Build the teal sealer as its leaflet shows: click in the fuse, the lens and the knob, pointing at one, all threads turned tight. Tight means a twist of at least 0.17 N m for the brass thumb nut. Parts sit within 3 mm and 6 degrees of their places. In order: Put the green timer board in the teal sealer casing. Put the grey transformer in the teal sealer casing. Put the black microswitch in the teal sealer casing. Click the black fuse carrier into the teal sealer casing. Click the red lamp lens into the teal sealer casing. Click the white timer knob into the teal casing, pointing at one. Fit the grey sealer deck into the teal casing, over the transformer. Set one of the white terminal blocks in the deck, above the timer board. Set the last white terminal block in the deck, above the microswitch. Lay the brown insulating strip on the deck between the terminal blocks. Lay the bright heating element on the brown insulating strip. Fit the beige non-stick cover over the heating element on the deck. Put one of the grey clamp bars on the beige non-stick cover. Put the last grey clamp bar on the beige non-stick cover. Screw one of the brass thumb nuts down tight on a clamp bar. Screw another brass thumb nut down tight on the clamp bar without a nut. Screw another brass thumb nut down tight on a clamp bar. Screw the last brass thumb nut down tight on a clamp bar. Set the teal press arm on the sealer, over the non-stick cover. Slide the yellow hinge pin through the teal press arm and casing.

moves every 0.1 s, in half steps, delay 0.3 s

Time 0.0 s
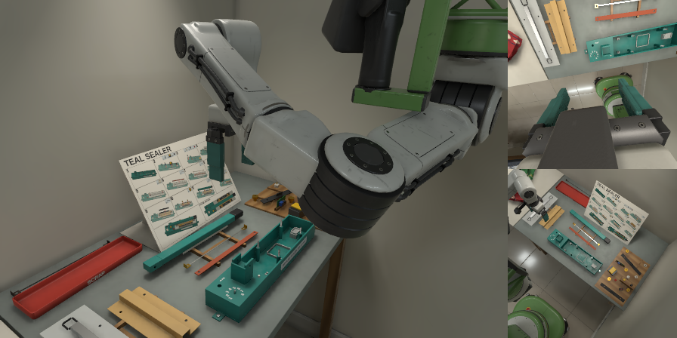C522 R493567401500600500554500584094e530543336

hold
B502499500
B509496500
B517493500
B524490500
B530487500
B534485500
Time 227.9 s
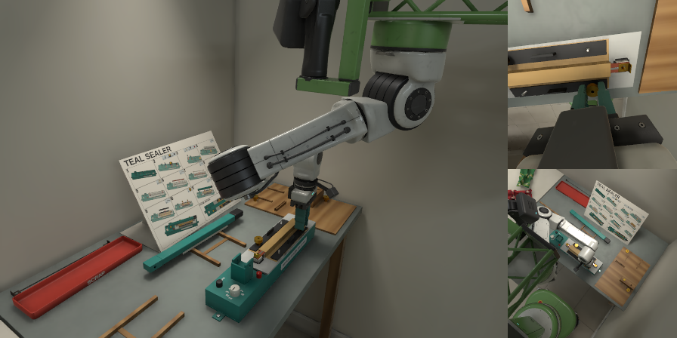C522 R542640471500600499555500583022e495569404

R500500500500608500500
R500500500500608500500
R500498500500606498500
R502498500500606498500e492436562
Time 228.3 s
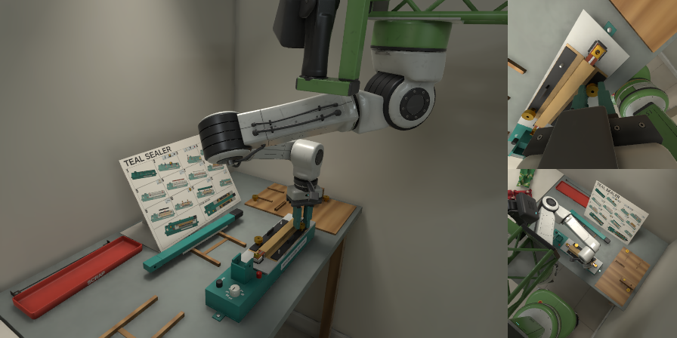C522 R542640470500600499598500520022e488554414

R502498500500600500500
R502498500500562500500
R502498500500522500500
hold
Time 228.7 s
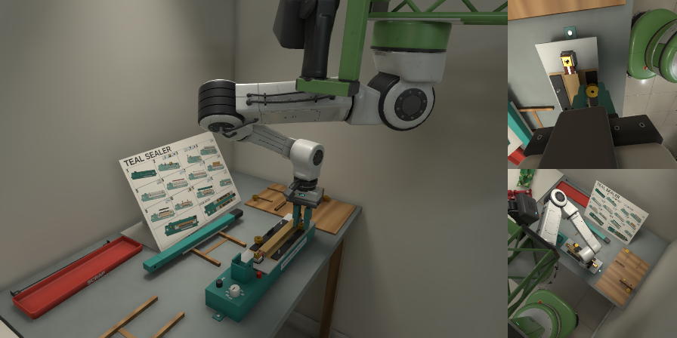C522 R542640471500600499583499445022e485541427

hold
R502498500500544500500e502474530
R502500500500586498500
R502498500500604498500e507454550
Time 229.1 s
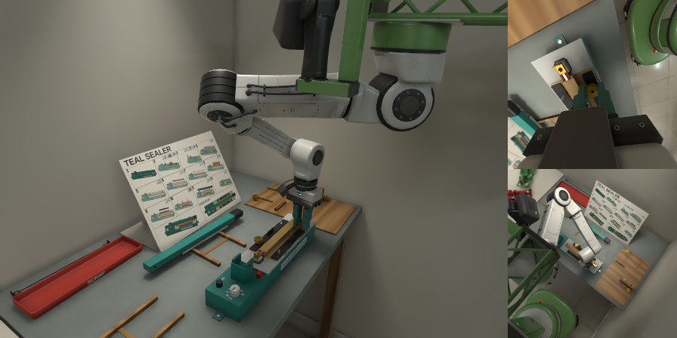C522 R542640471500600499572500430022e485536432

R502498500500606498500e505482522
R502498500500606500500e501492510
R502498500500606498500e502498504
R502498500500608498500e502496504
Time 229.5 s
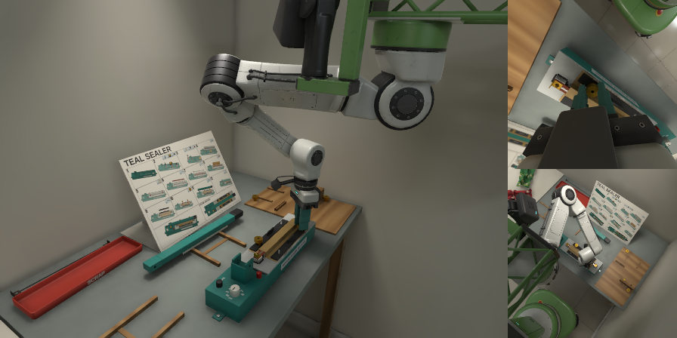C522 R542640471500600499520499402022e486529440

R502498500500608498500e500498500
R502498500500606498500e498498496
R502498500500606498500e500504496
R502498500500606498500e500500498
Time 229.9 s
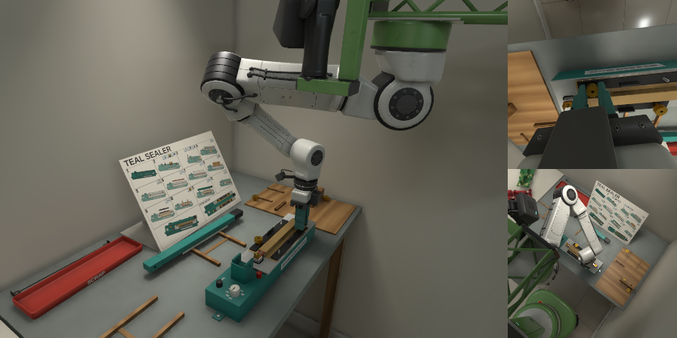C522 R542640471500600499444499417022e486528441

R502498500500606498500e498498496
R502498500500608498500e503486514
R502500500500608498500
R502500500500606498500
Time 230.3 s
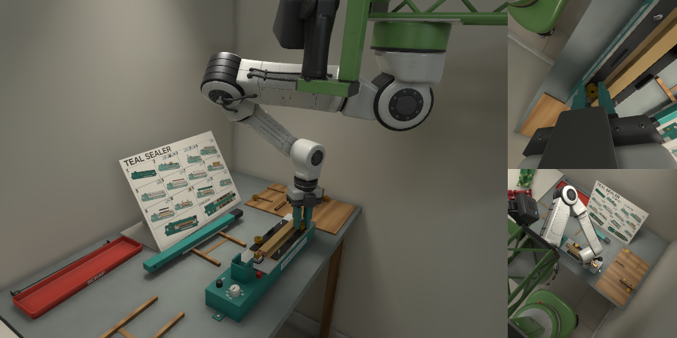C522 R542640471500600499402500480022e486528441

R500498500500598498510
R500498500500562498508
R500498500500524500500
hold
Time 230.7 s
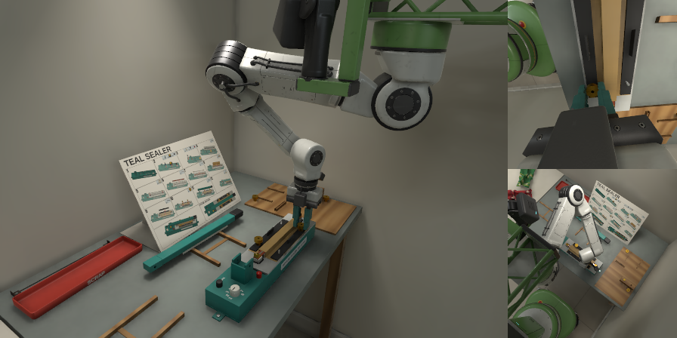C522 R542640471500600500416500555022e488522449

R500500500
hold
hold
hold
